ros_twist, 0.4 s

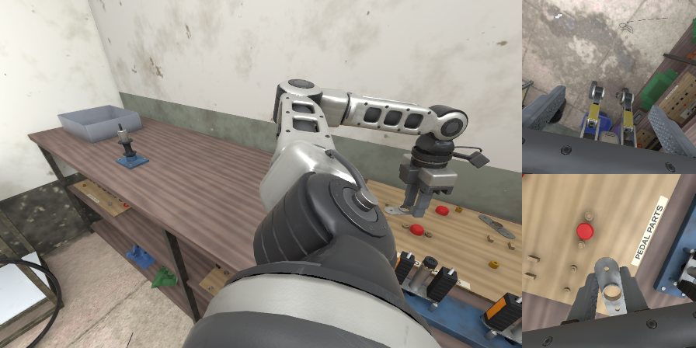R -190 -568 119, -10 3 -99, -22 97 5, 29. L 452 108 357, 0 0 -100, 0 -100 0, 110. Base. Head -74 32. Camera 64 -87 457, 23 -82 -52, -96 -27 0

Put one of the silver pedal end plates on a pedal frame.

right_twist: {linear: {x: 0.002, y: 0.214, z: 0.071}, angular: {x: -0.08, y: -0.13, z: -0.66}}
right_gripper: {position: 0.021}
left_twist: {linear: {x: 0.000, y: 0.000, z: 0.000}, angular: {x: 0.00, y: 0.00, z: 0.00}}
left_gripper: {position: 0.110}
cmd_vel: {linear: {x: 0.000, y: 0.000}, angular: {z: 0.000}}
head: {pan: 0.00, tilt: 0.00}
